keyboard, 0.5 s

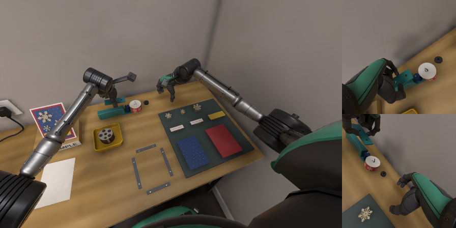R -8 481 525, -1 100 1, -67 -2 74, 65, tips 16 7 125, 24 86 126, 6 86 126, -10 40 66, -21 39 60. L -236 472 463, 0 100 -1, 38 -1 -93, 15, tips 17 -26 107, 18 -66 108, 6 -44 64, -10 -42 58, -22 -41 52. Base. Camera 557, 2 76 64, 100 -3 0

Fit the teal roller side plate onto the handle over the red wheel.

L> d25 f7 w11 i1 l2 x15
